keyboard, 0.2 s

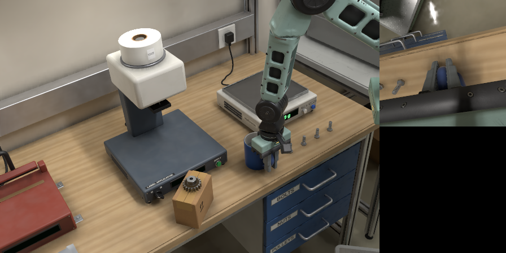R 158 914 974, 0 100 0, -84 0 -54, 14. Camera 950, -6 60 79, 100 10 0

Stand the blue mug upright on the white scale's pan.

> a1 r16 w1 x14
